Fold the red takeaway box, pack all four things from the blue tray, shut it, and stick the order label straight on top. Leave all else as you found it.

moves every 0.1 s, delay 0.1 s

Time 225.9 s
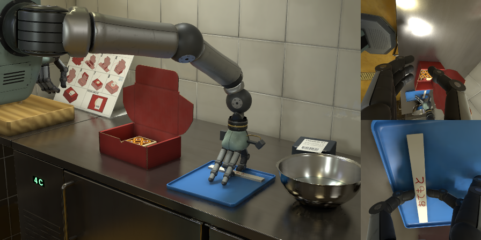C516 R542657643498600498441498419020t500480629i523602629m500518631r477601630e501547593 L395600707529596504556480580029t500524645i523478647m500477646r477477646e302515708

Rt500499499m500497498r500501499 L499499498
Rt500501499i500496503m500494497r500498501
Ri500493506m500495497r500496504
Rt500503499m500495498r500495504
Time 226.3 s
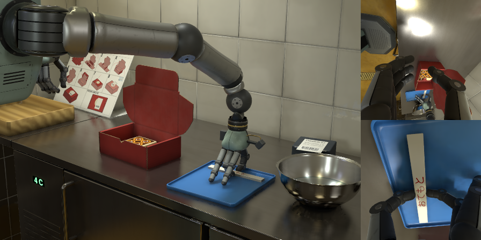C516 R541657643498600498441497419019t500480628i523602630m500517630r477599632e501547593 L394600706529596504556480580029t500524645i523478647m500477646r477477646e302515708

Ri500494505r500496503
Ri500494505m500496499r500496503
Rr500495503
Rr500495503
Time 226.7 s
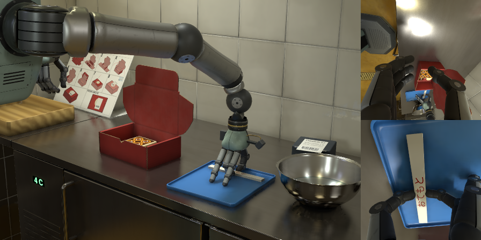C516 R541656643498600498441497419018t500480629i523596635m500516630r477596635e501547593 L394600706529596504556480580029t500524645i523478647m500477646r477477646e302515708

R499500499m500495499r500495504
R499501499t500504498r500493504
R500502499500500500500
Rm500495498r500495503
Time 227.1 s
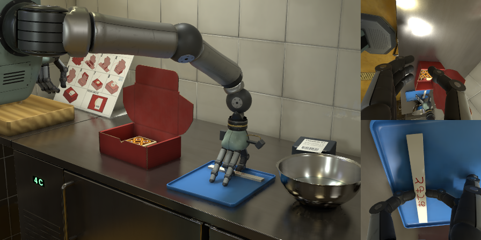C516 R541656643498600497442496419017t500481629i523595636m500516631r477594637e501547593 L394600706529596504556480580029t500524645i523478647m500477646r477477646e302515708

R500503500500500500500t500503499r500493504
hold
hold
hold
